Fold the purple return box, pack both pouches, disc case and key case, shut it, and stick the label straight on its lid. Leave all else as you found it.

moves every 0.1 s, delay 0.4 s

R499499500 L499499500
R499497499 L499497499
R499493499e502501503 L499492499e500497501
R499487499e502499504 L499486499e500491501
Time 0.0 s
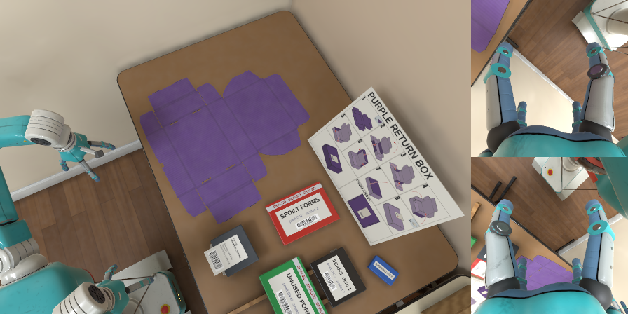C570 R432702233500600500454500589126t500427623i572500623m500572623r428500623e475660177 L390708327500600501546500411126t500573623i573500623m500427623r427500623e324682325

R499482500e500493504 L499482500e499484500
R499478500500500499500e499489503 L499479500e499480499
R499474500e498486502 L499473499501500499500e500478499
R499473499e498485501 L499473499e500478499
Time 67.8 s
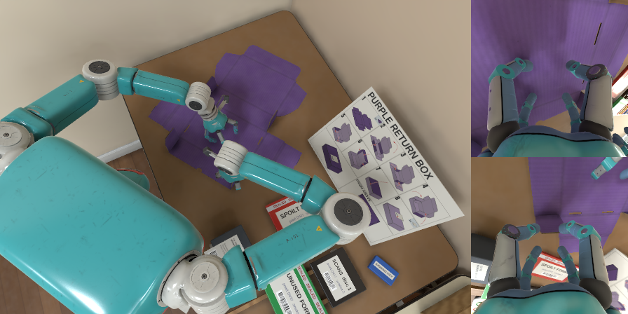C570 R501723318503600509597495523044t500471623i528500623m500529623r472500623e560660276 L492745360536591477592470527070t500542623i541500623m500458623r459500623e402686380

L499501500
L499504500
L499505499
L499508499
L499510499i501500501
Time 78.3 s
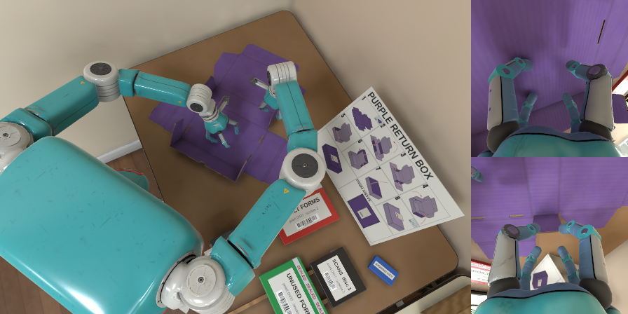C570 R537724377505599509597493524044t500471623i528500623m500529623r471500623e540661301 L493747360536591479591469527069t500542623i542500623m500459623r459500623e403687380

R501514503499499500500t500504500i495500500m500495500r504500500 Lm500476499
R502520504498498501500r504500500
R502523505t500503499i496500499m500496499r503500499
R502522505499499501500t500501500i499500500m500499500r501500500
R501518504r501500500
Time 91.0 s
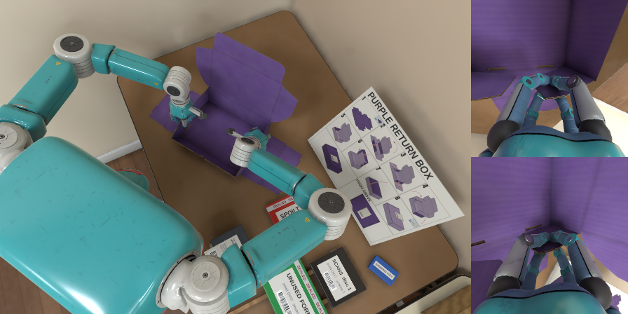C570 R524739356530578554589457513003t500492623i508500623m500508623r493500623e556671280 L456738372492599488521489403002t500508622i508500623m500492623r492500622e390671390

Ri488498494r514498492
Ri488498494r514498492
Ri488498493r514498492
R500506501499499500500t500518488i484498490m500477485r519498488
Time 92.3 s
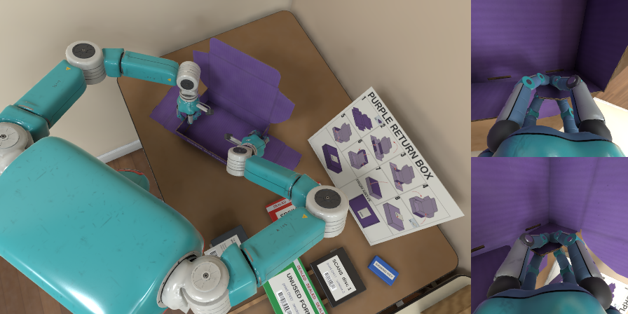C570 R524740355537570562586449506001t500494622i507500622m500508623r493500623e555671281 L458744375487597480522483404002t500508622i508500623m500493623r492500622e395675387

R503496499507501496500e450479530
R503496500507501495500e469498517
R501496500506501496500e490505506
R501498500504500499500t500531470i462499460r540499456e497506502
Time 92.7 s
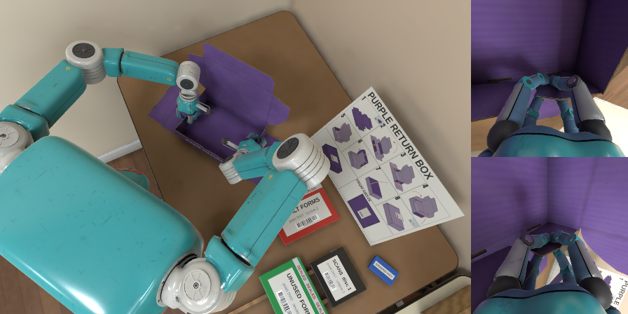C570 R522742353541561568583444499000t500494622i507500622m500507623r493500623e537648304 L458744376487597480521483404001t500508622i508500623m500493623r492500623e395675387

Re499502501
L499501499
hold
hold
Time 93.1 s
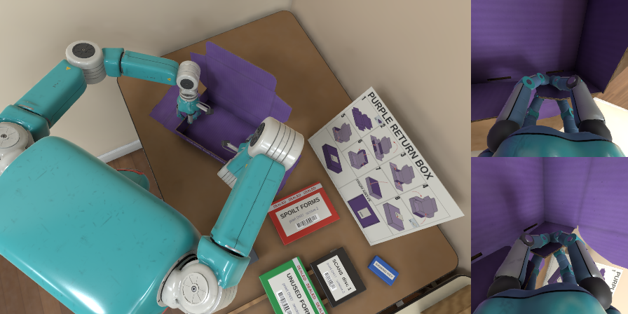C570 R523741353545553572580440494000t500494622i507500622m500507623r493500623e523644312 L459744376487597480522483404001t500508622i508500623m500493623r492500622e395675387

Lt500492495i483499489m500516489r515499492
R499501499
R499504499
R499505500
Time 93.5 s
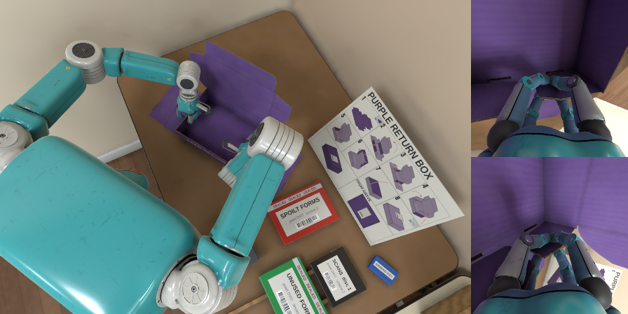C570 R523741353545553572580440495000t500494622i507500622m500507623r493500623e523644312 L459744376487597480522483404001t500508622i508500623m500493623r492500622e395674387

R500506500
R500507500
R500508500t500529473i461500456r541500453
R501508500
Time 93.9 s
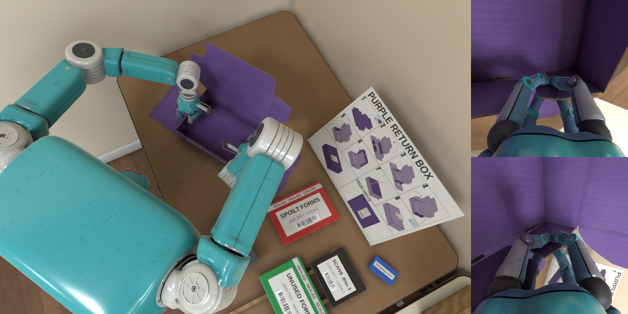C570 R523742353545553572580440494000t500494622i507500622m500507623r493500623e523645312 L459744376487597480522483404002t500508622i508500623m500493623r492500623e395674387

R501508500
R501508500502500499500
hold
hold
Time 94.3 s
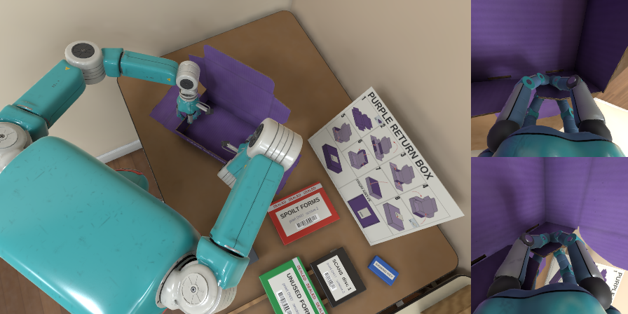C570 R523742353545553572580440494000t500494622i507500622m500507623r493500623e523645312 L458744376487597480522483404002t500508622i508500623m500493623r492500623e395674387

Re491509505 L501499500
Lt500492496i482499489r515499492
hold
L501500500
hold
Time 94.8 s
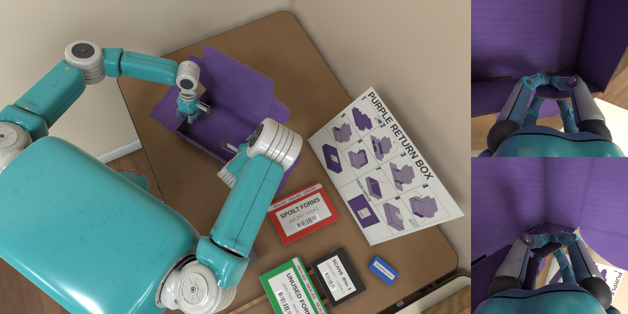C570 R523742353545553572580440494000t500494622i507500622m500507623r493500623e523645312 L458744376487597480522483404002t500508622i508500623m500493623r492500623e395674387

Lt500495497i487499492m500512493r511499494
R501510500 Lt500498499i496500498m500504498r503500498
Lt500501500i501500500m500499500r499500500
Lt500502500i502500500m500498500r498500500
Lt500503500i503500500m500497500r497500500
Lt500505500i505500500m500495500r495500500
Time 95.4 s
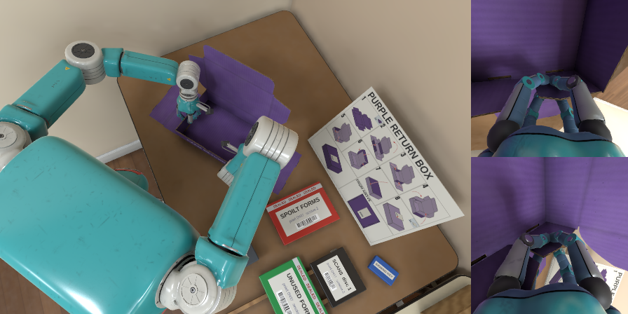C570 R523742353545553572580440494000t500494622i507500622m500507623r493500623e521644313 L458744376487597480522483404002t500508622i508500623m500493623r492500623e395674387

Lt500509500i508500499m500491499r491500500
Lt500506501m500493500
Li504500500r496500500
hold
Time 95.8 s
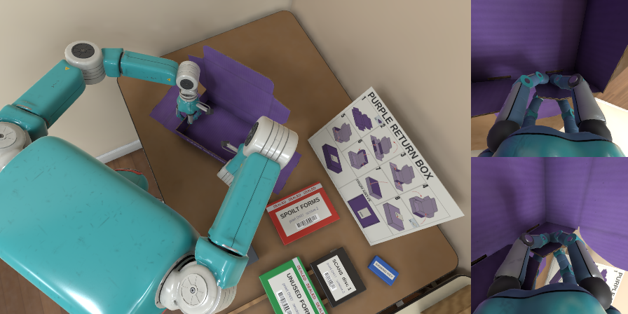C570 R523742353545553572580440494000t500494622i507500622m500507623r493500623e521644313 L458744376487597480522483404008t500511622i511500623m500489623r489500623e395674387

hold
hold
hold
hold
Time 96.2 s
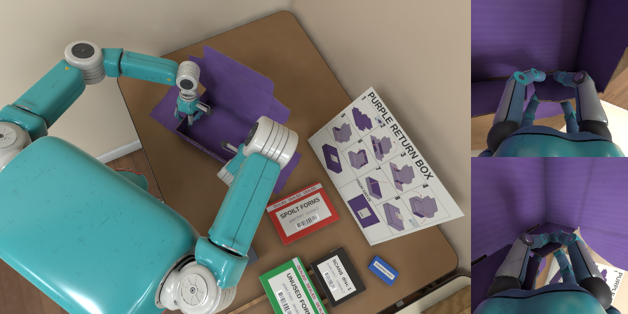C570 R523742353545553572580440494000t500494622i507500622m500507623r493500623e521644313 L458744376487597480522483404022t500518623i518500623m500482623r482500623e395674387

L501500501
hold
L501500501
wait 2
L501495501t500505500i505500500m500495500r495500500
L502489501t500513500i513500500m500487500r487500500
L503479504t500521500i521500500m500479500r479500500
L504473506500499500500t500525500i525500500m500474500r474500500
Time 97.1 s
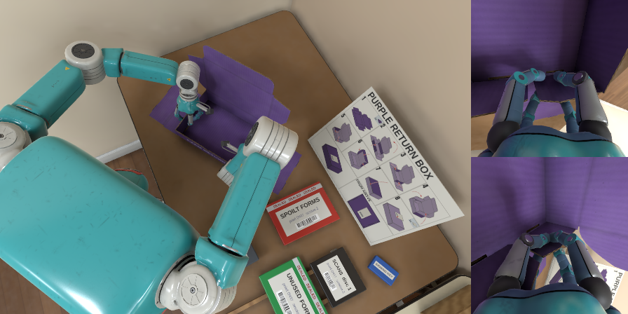C570 R523742353545553572580440494000t500494622i507500622m500507623r493500623e521644313 L458744376487597480522483404023t500518623i518500623m500482623r482500623e395674387

L500474509499494499500t500526500i527500500m500472500r472500500
L495480511499488497500i520500500
L492487512499485495500
L490493511499484495500
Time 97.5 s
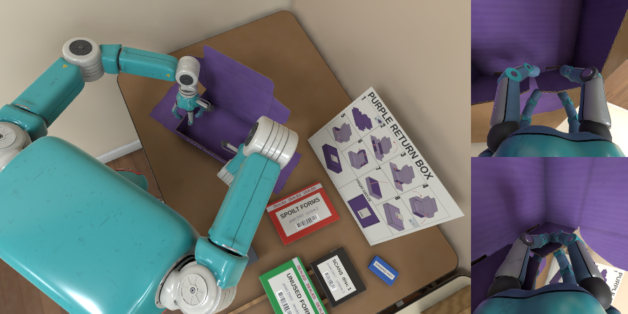C570 R523742353545553572580440494000t500494622i507500622m500507623r493500623e521644313 L459737377487597480522483404054t500535624i533500623m500467623r467500623e395672388

L490494510499483495500
L490494510499484495500
L490494511498484495500
L490495511498483495500
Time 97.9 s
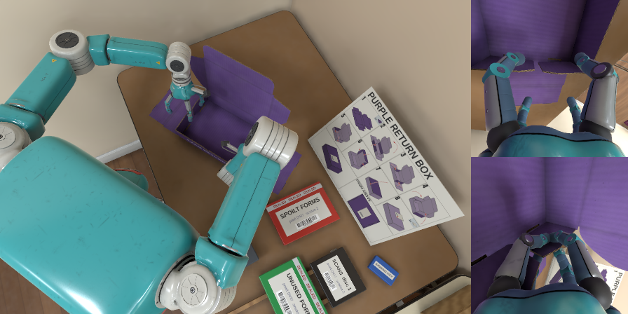C570 R523742353545553572580440494000t500494622i507500622m500507623r493500623e521644313 L457730381497597478538481410098t500556624i556500624m500444624r444500623e389667390

L489496510499483495500
L489496511499484495500
L488499512499484495500
L486504513499484495500
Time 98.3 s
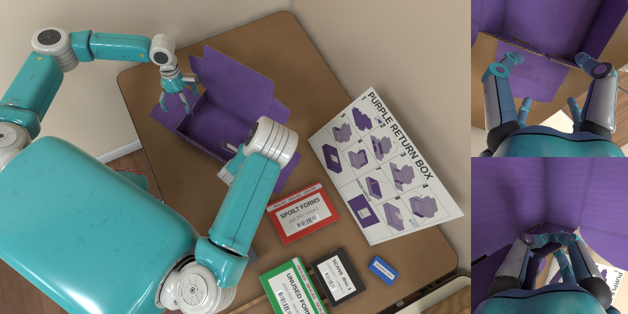C570 R523742353545553572580440494000t500494622i507500622m500507623r493500623e521644313 L452727386510597476558475422100t500556624i557500624m500444623r444500623e377667392

L484512514499487496500
L483519513499491498500
L485523511500496499500
L488524510
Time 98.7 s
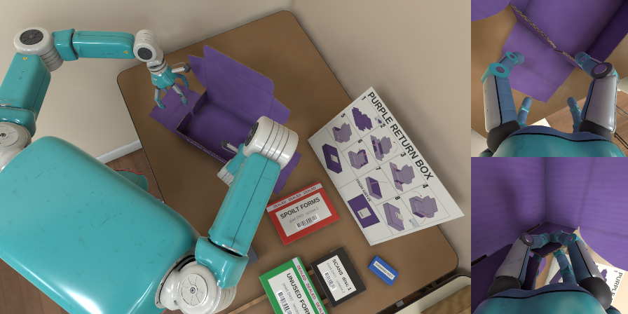C570 R523742353545553572580440494000t500494622i507500622m500507623r493500623e521644313 L447726390523595479573469440100t500556624i557500624m500444623r444500623e365667392

L491519507500500500500
L495512505
L497506503
hold
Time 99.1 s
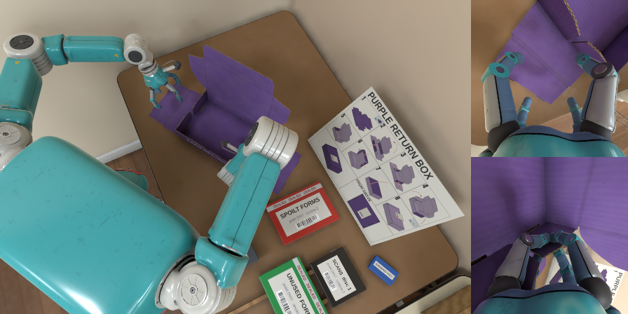C570 R523742353545553572580440494000t500494622i507500622m500507623r493500623e521644313 L441734395529594482579466448100t500556624i557500624m500444623r444500623e356670391

hold
hold
L502502501501500502500
L502507501502500504500
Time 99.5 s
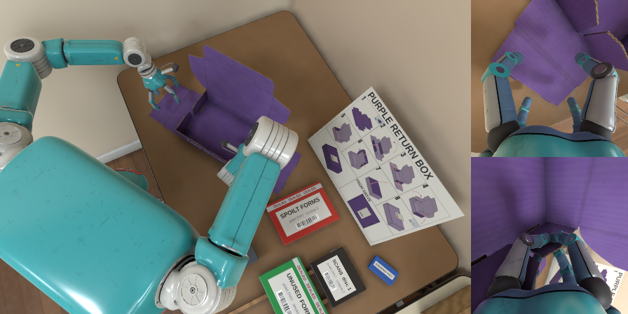C570 R523742353545553572580440494000t500494622i507500622m500507623r493500623e521644313 L438740397529594482579466448100t500556624i557500624m500444623r444500623e354673390

L503513501503500506500
L503517501504500507500
L503514501504500506500
L502509501503500504500
L501504501502500502500
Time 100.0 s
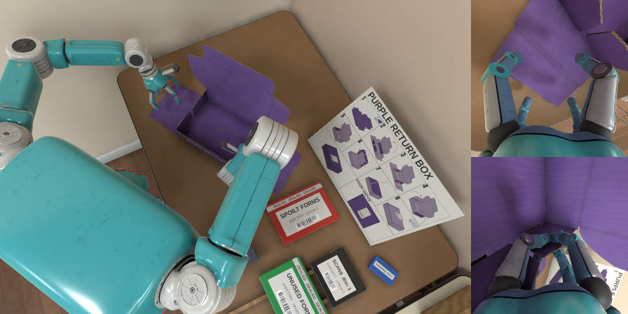C570 R523742353545553572580440494000t500494622i507500622m500507623r493500623e521644313 L438741397527595483579468448100t500556624i557500624m500444623r444500623e356673390

hold
hold
hold
L501500501
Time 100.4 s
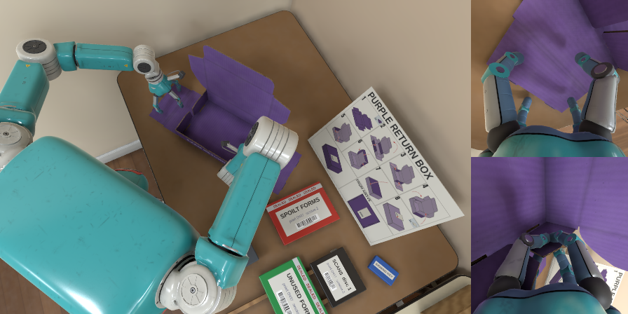C570 R523742353545553572580440494000t500494622i507500622m500507623r493500623e521644313 L439747398518598488582478446100t500556624i557500624m500444623r444500623e361675390

L501502501
L501503501
L500503500
L500502500
L500503500
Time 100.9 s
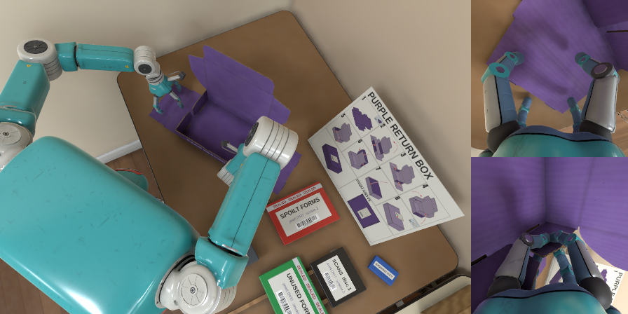C570 R523742353545553572580440494000t500494622i507500622m500507623r493500623e521644313 L439748398518598489582479446100t500556624i557500624m500444623r444500623e361675390

hold
hold
L502502499
L504502498m500499500
L506502497
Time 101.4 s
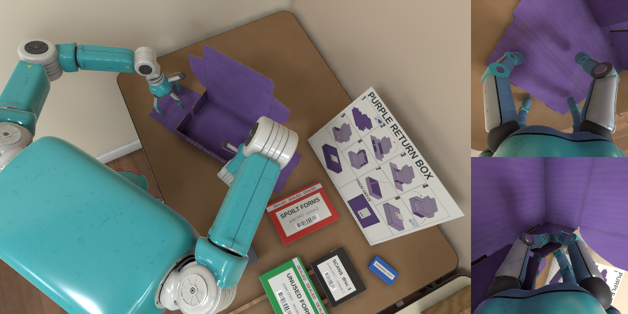C570 R523742353545553572580440494000t500494622i507500622m500507623r493500623e521644313 L438749398517598490582480446099t500556624i557500624m500444623r444500623e361675390

L508502495
L510502494
L510502494m500505501
L508502495
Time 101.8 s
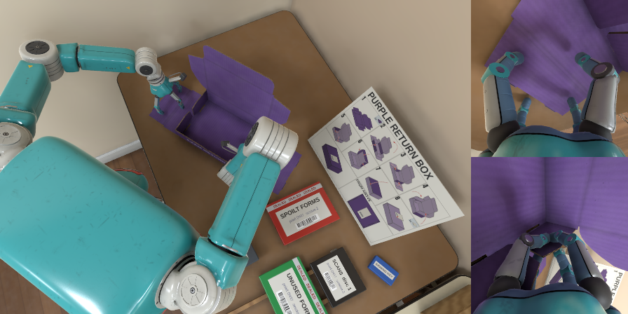C570 R523742353545553572580440494000t500494622i507500622m500507623r493500623e521644313 L439749398517598490582480446102t500556624i557500624m500441623r444500623e362676390

L506501496498500498500m500509502
L503498498494500493500m500511502
L499496500491500487500m500513503
L497495501489500484500m500514503
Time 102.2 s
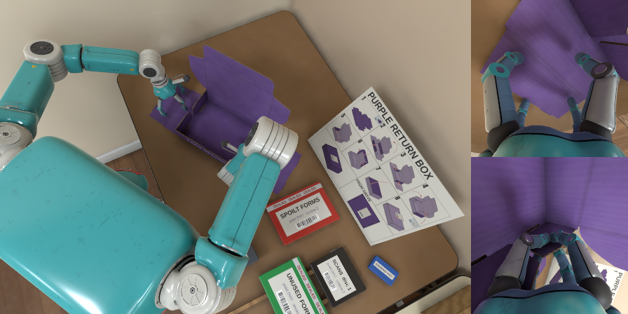C570 R523742353545553572580440494000t500494622i507500622m500507623r493500623e521644313 L442749396517598490582480446107t500556624i557500624m500436622r444500623e365676390

L498495501488501483500m500515503
L497495501488501482500m500516503
L497496501488500482500m500518503
L497496501488500482500m500519502
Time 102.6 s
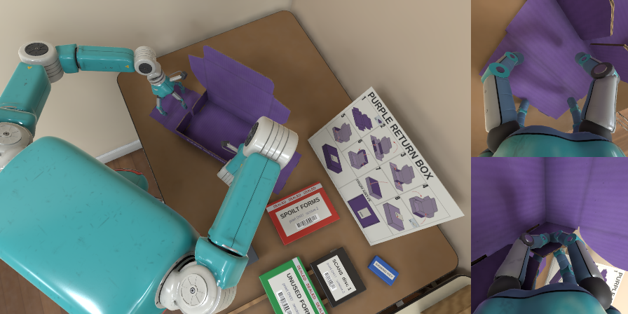C570 R523742353545553572580440494000t500494622i507500622m500507623r493500623e521644313 L443747396525595484580470448107t500556624i557500624m500436622r444500623e361677390

L498496501488501482500m500519502
L498495501488501483500m500520502
L500495500490500485500m500521502
L502493499492500488500m500521502
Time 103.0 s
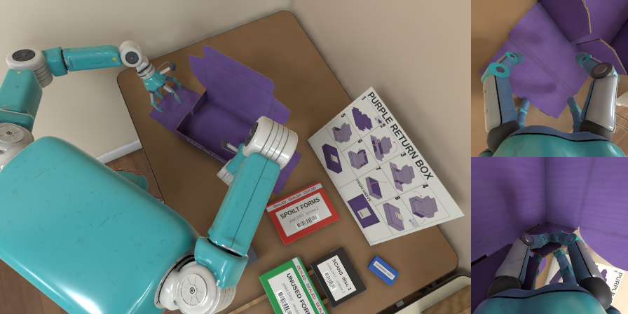C570 R523742353545553572580440494000t500494622i507500622m500507623r493500623e521644313 L440743397546584471570446454106t500556624i557500624m500437622r444500623e351680387

L503491498493501490500m500522502
L505490497m500524502
L508490495
L510488494499500498500m500526501
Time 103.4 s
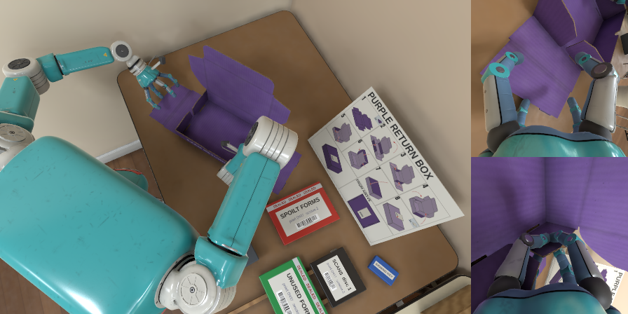C570 R523743353545553571580440494000t500494622i507500622m500507623r493500623e521644313 L437740399563567460556426463105t500557624i557500624m500438622r444500623e345686383

R501510500 L510488494500500500500m500514500
L506489496501500502500m500491499
L507489496501500503500m500484499
L507492497502500503500
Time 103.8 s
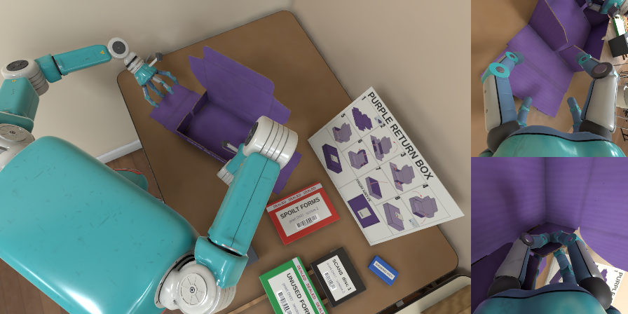C570 R523743353545554571580440494000t500494622i507500622m500507623r493500623e521644313 L438736398566562457551421466092t500557624i557500624m500452624r444500623e344686382

L505495498502500503500
L503497500m500496500
L501499501500500501500m500498500
hold
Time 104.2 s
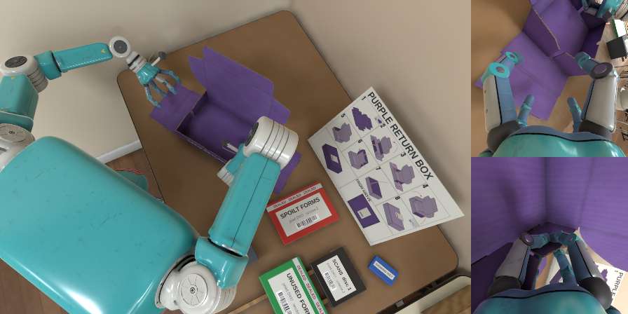C570 R523743353545554571580440494000t500494622i507500622m500507623r493500623e521644313 L441732396564565458554424464095t500557624i557500624m500448623r444500623e345684384

hold
L500501501502500503500
L499503501504500506500
L497507502506499509500
L495510502507499513500
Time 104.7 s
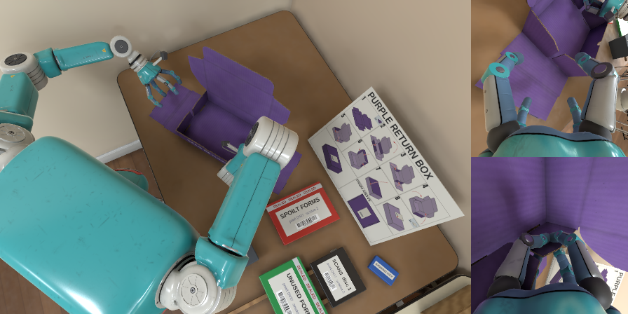C570 R523743353545554571580440494000t500494622i507500622m500507623r493500623e521644313 L442731396562567459556426463100t500556624i557500624m500444623r444500623e346682384

L494511503509499515500
L494512503509500515500
L497515502509500515500
L501518500510499515500
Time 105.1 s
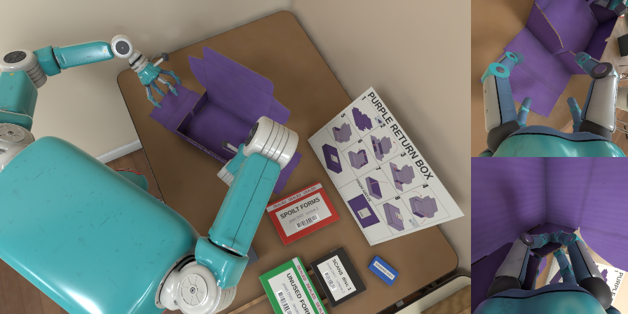C570 R523743353545554571580440494000t500494622i507500622m500507623r493500623e521644313 L441733396557574463562432460100t500556624i557500624m500443623r444500623e346680385

L504520498510500515500
L505520498509500514500
L504516499507500511500
L503510500504500507500
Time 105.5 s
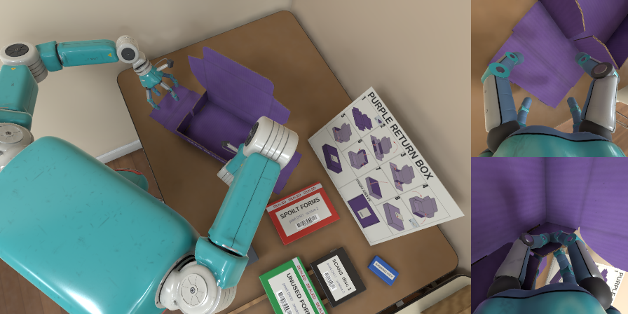C570 R523743353545554571580440494000t500494622i507500622m500507623r493500623e521644313 L438739397539589475575454452100t500556624i557500624m500443623r444500623e350675388

L502505500502500503500
hold
hold
L501500500
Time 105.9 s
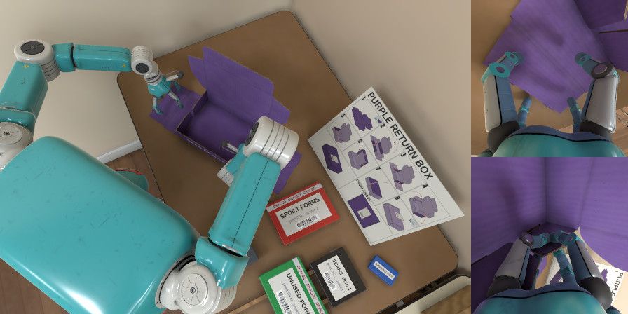C570 R523743353545554571580440494000t500494622i507500622m500507623r493500623e521644313 L439747396522597486581474448100t500556624i557500624m500443623r444500623e359676390

L503501499
L505501498
L506501497
L507501497499499500500m500502501
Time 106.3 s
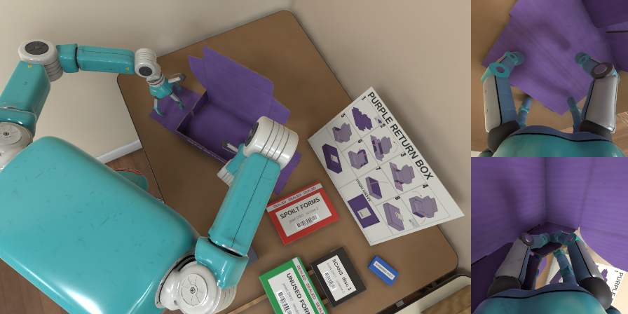C570 R523743353545554571580440494000t500494622i507500622m500507623r493500623e521644313 L439749396518598489582479447100t500556624i557500624m500444623r444500623e361676390

L507501497m500503501
L506501498
L505501499m500507501
Lm500508502
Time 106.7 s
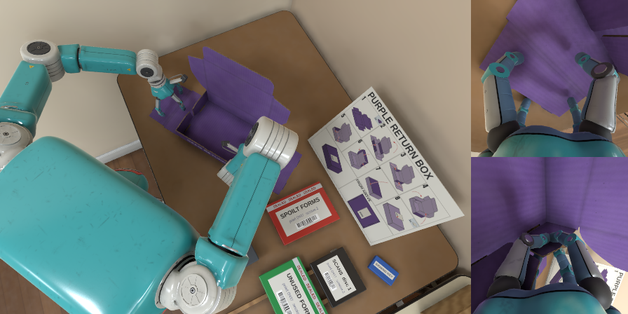C570 R523743353545554571580440494000t500494622i507500622m500507623r493500623e521644313 L440749396517598489582480447102t500556624i557500624m500441622r444500623e362676390

Lm500510502
Lm500511502
Lm500512502
L503500499499501498500m500513502
